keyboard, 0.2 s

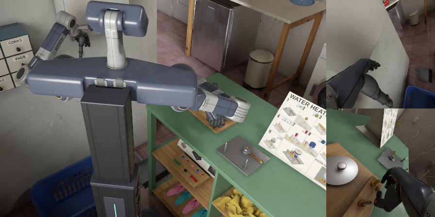R 289 1077 1176, 0 100 0, 69 0 -72, 13, tips 17 27 106, 17 67 108, 6 43 74, -10 40 66, -21 39 60. L -389 765 1393, 0 100 0, -11 0 -99, 96, tips 15 12 123, 21 -106 124, 4 -106 125, -13 -107 122, -28 -102 104. Base. Camera 1102, 1 64 77, 100 -2 0

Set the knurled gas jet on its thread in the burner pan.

R> f13
